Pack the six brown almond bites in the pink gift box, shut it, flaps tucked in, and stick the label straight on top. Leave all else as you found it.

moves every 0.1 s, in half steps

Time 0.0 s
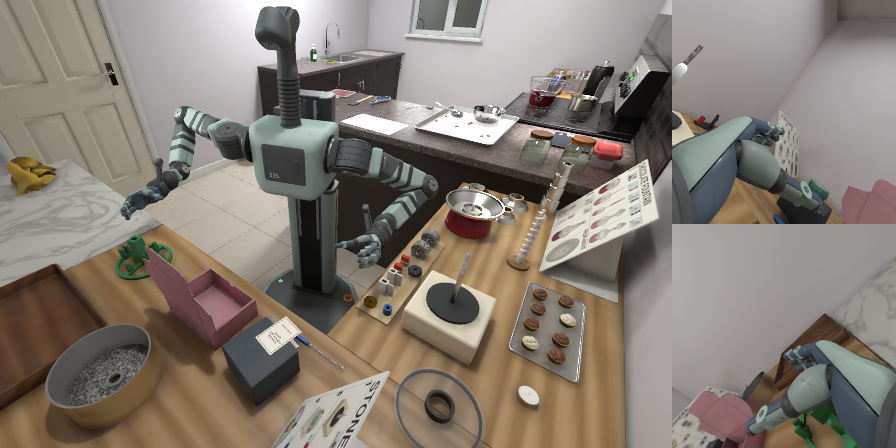C535 R360621442557486419420509441081t513490603i518589604m503590605r489590602e359592553 L510621393414486450449533579081t513510603i518411604m503411605r489410602e581629487

hold
R500496500 L500496500
R500486500e500486500 L500486500e500486500
R502472501e500472500 L502472501e500472500
R502460501e502462501 L502460501e500462500
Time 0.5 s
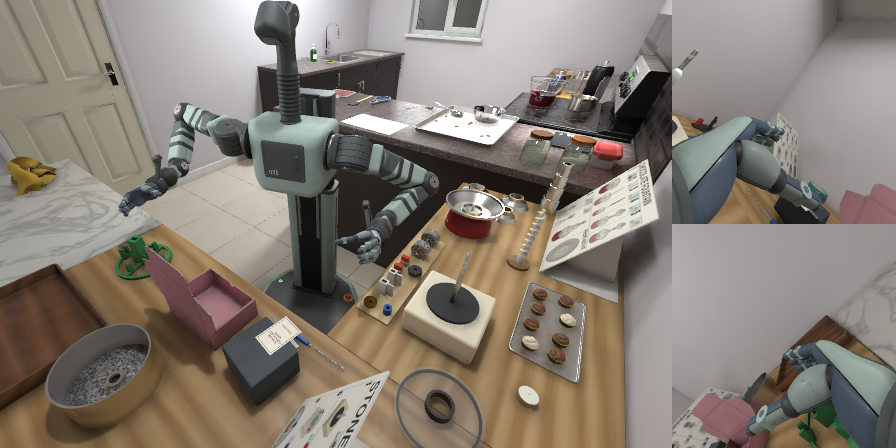C535 R361616442557486419420509441081t513490603i518589604m503590605r489590602e359589553 L510617393414486450449533579081t513510603i518411604m503411605r489410602e581626487

R502450501e504458505 L502452501e503456499
R500450500e502456504 L500452500e501454498
R500454500e502456501 L500454500e501456498
R500458500e500458500 L500458500e500458500
R502460501e498458499 L502458501e500458500
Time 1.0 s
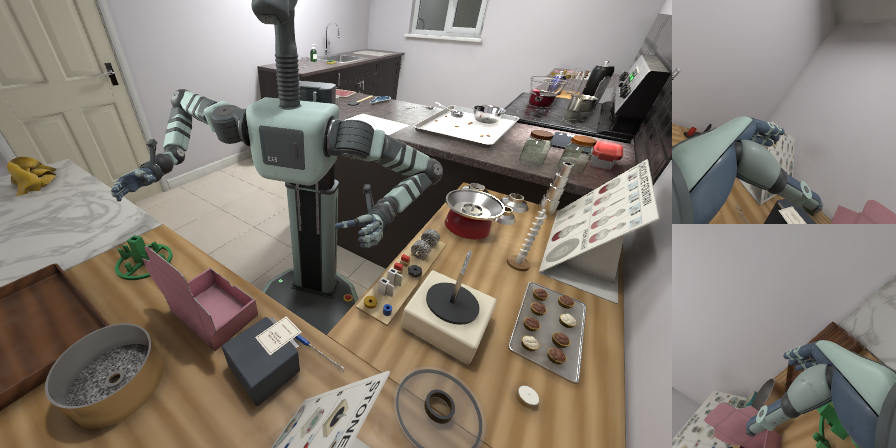C535 R360605442557486419420509441081t513490603i518589604m503590605r489590602e360577554 L510605393414486450449533579081t513510603i518411604m503411605r489410602e581614486

R502458501e500460500 L502460501e500460500
R502462501e498462499 L500462500e500462500
R500460500e500460500 L501460498e500460500
R500458500e500458500 L503458499e500458500
R500458500e500460500 L502460501e500460500
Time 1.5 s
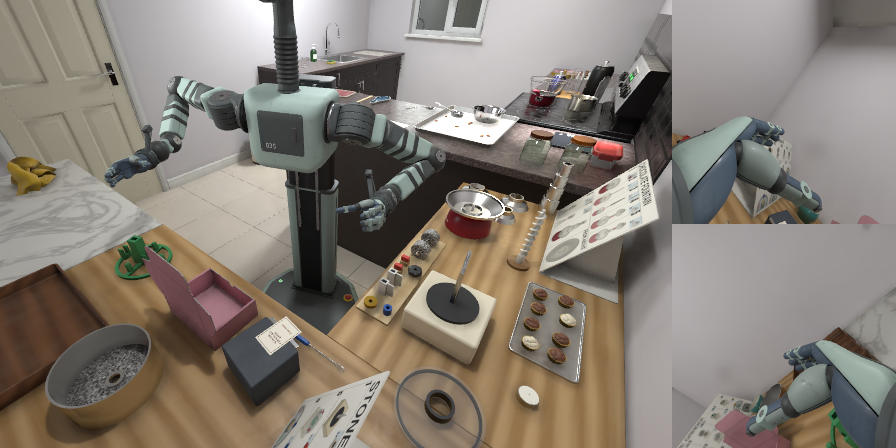C535 R360593443557486419420509441081t513490603i518589604m503590605r489590602e360566554 L510594393414486450449533579081t513510603i518411604m503411605r489410602e581603486

R502462501e500462500 L500462500e500462500
R502462501e498460499 L500462500e499462502
R500466500e496462495 L502466501e498462503
R500476500e495470494 L502476501e496470502
hold
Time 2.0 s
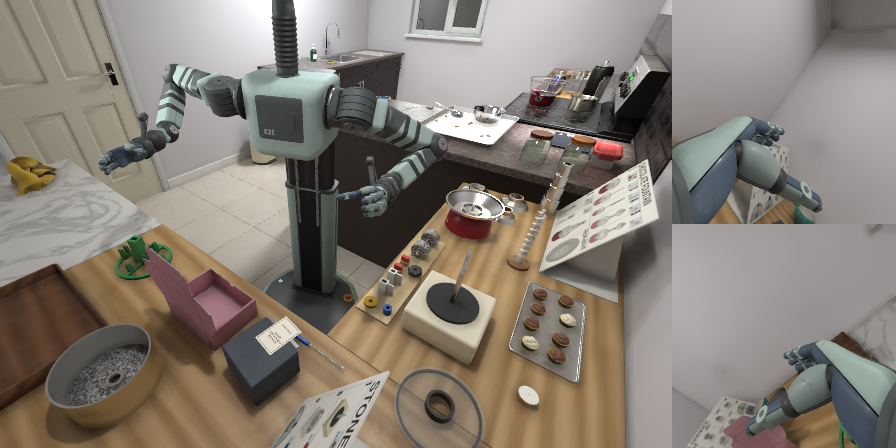C535 R360584443557486419420509441081t513490603i518589604m503590605r489590602e359556553 L510584393414486450449533579081t513510603i518411604m503411605r489410602e581593487

hold
hold
hold
hold
hold
Le508490488
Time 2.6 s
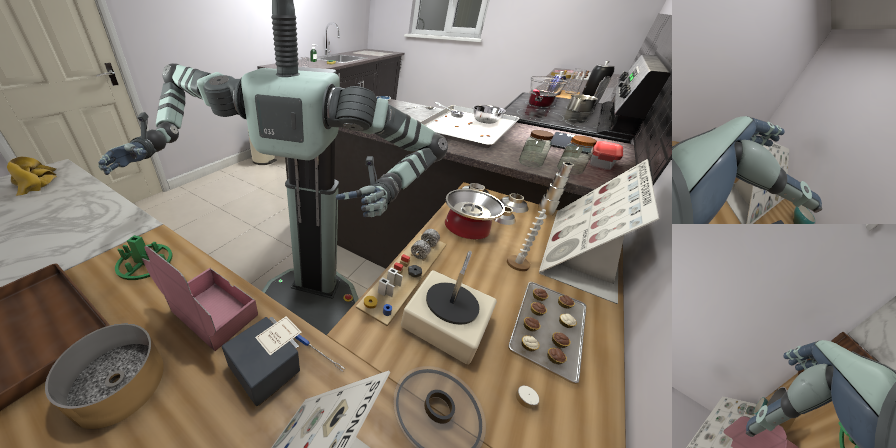C535 R360584443557486419420509441081t513490603i518589604m503590605r489590602e359556553 L510585393414486450449533579081t513510603i518411604m503411605r489410602e581593487

Le514480476
Le516476470
L501496484504498501500
L503490461509492501500
L504482435515488503500
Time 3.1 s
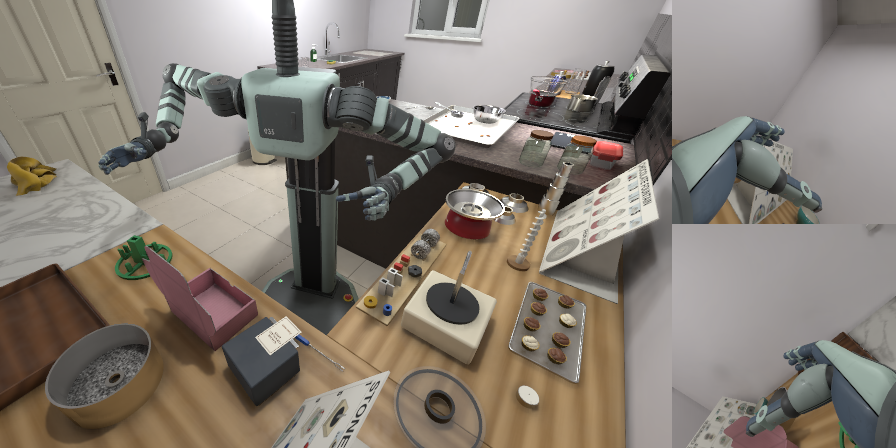C535 R360584443557486419420509441081t513490603i518589604m503590605r489590602e359556553 L510584389416488448447530579081t513510603i518411604m503411605r489410602e583590479

L506480414521486505500
L507476402524482504500
L507474398525480503500
L505474401527480504500
L506472407528480505500e493464415
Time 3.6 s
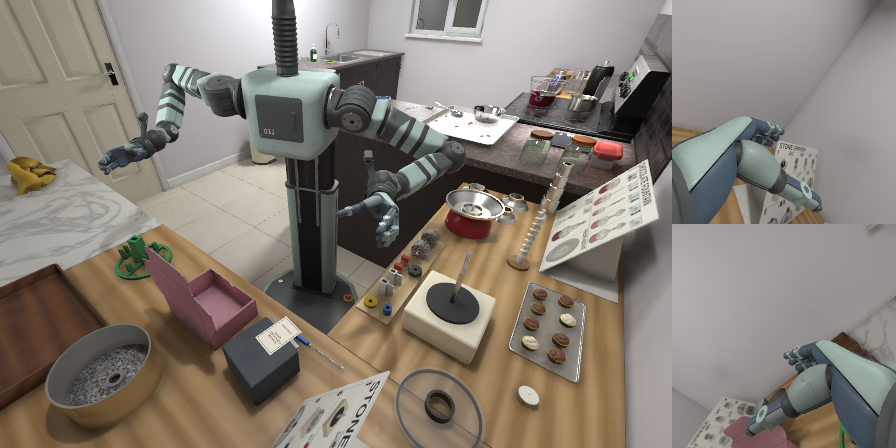C535 R360584442557486419420509441081t513490603i518589604m503590605r489590602e359556553 L511578363425498434434511574081t513510603i518411604m503411605r489410602e583588456

L538478434523476502500e509426445
L552482468512478496500e522362462
L505484489506492499500e501332435
L459490493505504506500e475372427
L461496490507504505500
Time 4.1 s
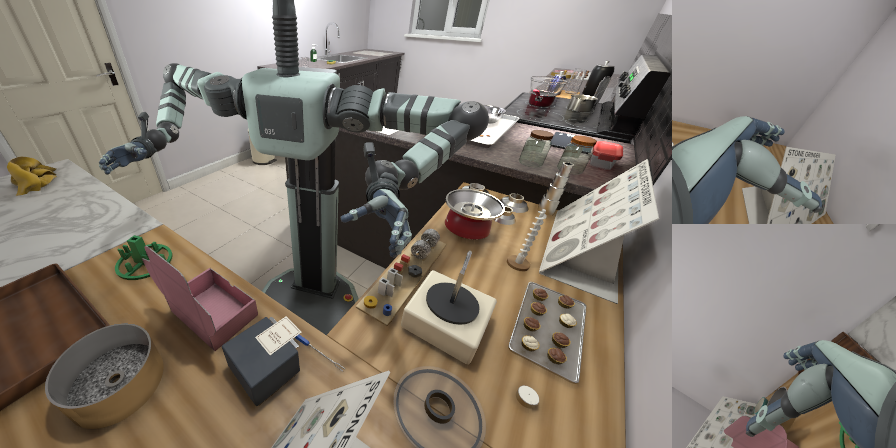C535 R361584443557486419420509441081t513490603i518589604m503590605r489590602e359556553 L512575352432506427426499568081t513510603i518411604m503410605r489410602e583557439

L486496488506498502500
L501494491506496502500
L503494492506496502500
L503494492506496502500
L500492490507494500500e491470492
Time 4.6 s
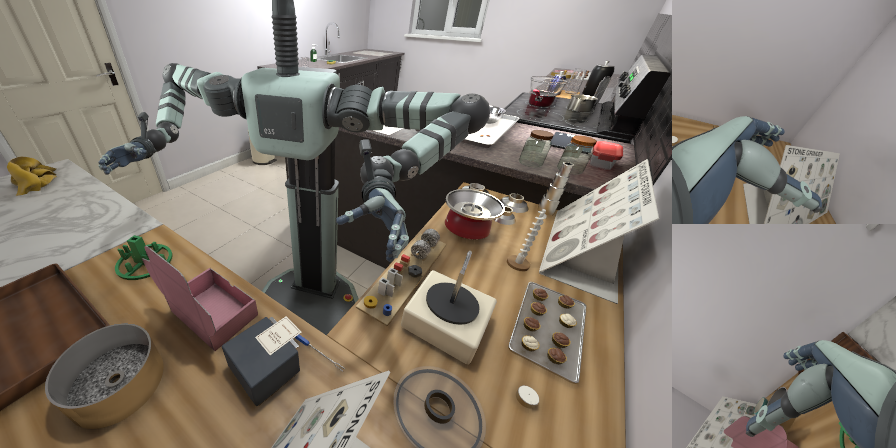C535 R361584443557486419420509441081t513490603i518589604m503590605r489590602e359556553 L512574349435509425424495565081t513510603i518411604m503410605r489410602e581552437

R500500500 L496492488512492501500e485450487
L496490488515490503500e471434475
L498488489517488504500e455418466
L498488496519486504500e438412459
L496486502524482504500
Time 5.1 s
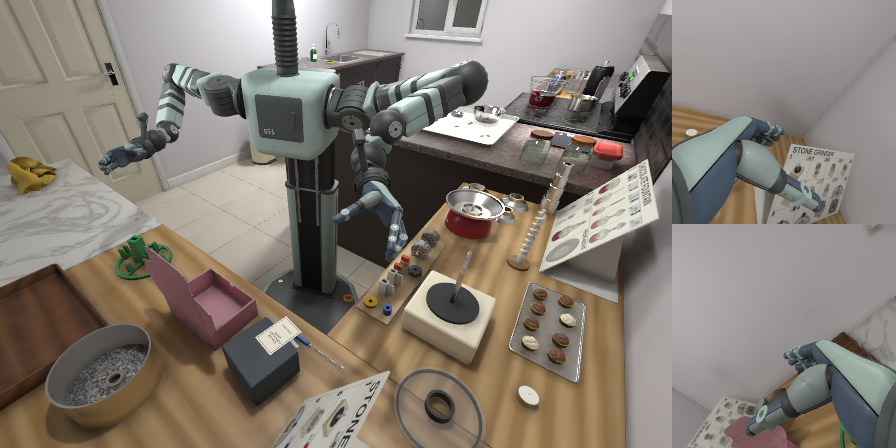C535 R361584442557486419420509441081t513490603i518589604m503590605r489590602e359556553 L510572345442520421418484555081t513510603i518411604m503410605r489410602e571534430

L495486507525480505500
L494490513528478505500
L493492517531478504500e424432486
L492496521531476504500e427434496
L492498526530476506500e428438506
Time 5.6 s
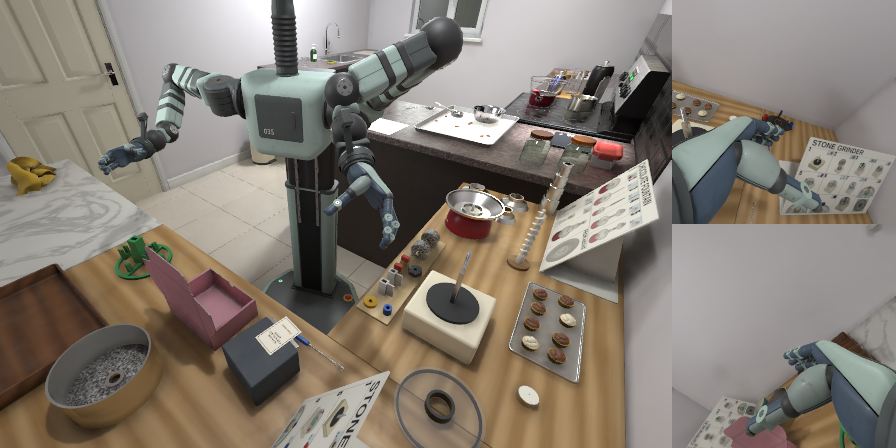C535 R360584442557486419420509441081t513490603i518589604m503590605r489590602e359556553 L509571349457540419410469532081t513510603i518411604m503410605r489410602e552515425

L491504528530478506500e430444513
L491508528530478506500e442458511
L489516529530480506500e449472503
L490520532531480504500e451476505
L492524533531480504500e451478505
